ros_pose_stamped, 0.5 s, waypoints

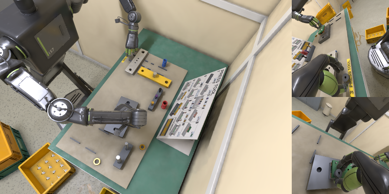R 510 -115 89, 0 0 -100, -94 33 0, 24, tips 15 27 124, 23 67 125, 6 65 125, -10 40 67, -22 39 59. L 303 329 44, 0 0 -100, -34 94 0, 36, tips 15 -21 125, 24 -72 126, 6 -72 125, -10 -40 66, -21 -39 60. Base. Camera 719 -380 972, -16 44 -88, 89 46 7
right_pose: {position: {x: 0.5096, y: -0.1149, z: 0.0890}, orientation: {x: 0.578, y: -0.816, z: 0.002, w: 0.001}}
right_gripper: {position: 0.0236}
right_thumb: {thumb_x: 0.0150, thumb_y: 0.0272, thumb_z: 0.1244}
right_index: {index_x: 0.0234, index_y: 0.0670, index_z: 0.1250}
right_middle: {middle_x: 0.0062, middle_y: 0.0647, middle_z: 0.1252}
right_ring: {ring_x: -0.0099, ring_y: 0.0403, ring_z: 0.0665}
right_little: {little_x: -0.0216, little_y: 0.0391, little_z: 0.0594}
left_pose: {position: {x: 0.3025, y: 0.3287, z: 0.0440}, orientation: {x: 0.173, y: -0.985, z: -0.002, w: 0.001}}
left_gripper: {position: 0.0360}
left_thumb: {thumb_x: 0.0154, thumb_y: -0.0211, thumb_z: 0.1246}
left_index: {index_x: 0.0236, index_y: -0.0722, index_z: 0.1257}
left_middle: {middle_x: 0.0059, middle_y: -0.0720, middle_z: 0.1253}
left_ring: {ring_x: -0.0099, ring_y: -0.0400, ring_z: 0.0656}
left_little: {little_x: -0.0214, little_y: -0.0389, little_z: 0.0595}
base: {forward: 0.0000, left: 0.0000, turn_left: 0.000}

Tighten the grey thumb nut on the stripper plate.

right_pose: {position: {x: 0.5093, y: -0.1152, z: 0.0890}, orientation: {x: 0.578, y: -0.816, z: 0.002, w: 0.001}}
right_gripper: {position: 0.0046}
right_thumb: {thumb_x: 0.0159, thumb_y: 0.0388, thumb_z: 0.1220}
right_index: {index_x: 0.0236, index_y: 0.0613, index_z: 0.1243}
right_middle: {middle_x: 0.0063, middle_y: 0.0582, middle_z: 0.1234}
right_ring: {ring_x: -0.0099, ring_y: 0.0403, ring_z: 0.0629}
right_little: {little_x: -0.0206, little_y: 0.0391, little_z: 0.0574}
left_gripper: {position: 0.0361}
left_thumb: {thumb_x: 0.0156, thumb_y: -0.0206, thumb_z: 0.1246}
left_index: {index_x: 0.0236, index_y: -0.0730, index_z: 0.1257}
left_ring: {ring_x: -0.0099, ring_y: -0.0401, ring_z: 0.0651}
left_little: {little_x: -0.0213, little_y: -0.0389, little_z: 0.0596}
base: {forward: 0.0005, left: -0.0003, turn_left: 0.000}
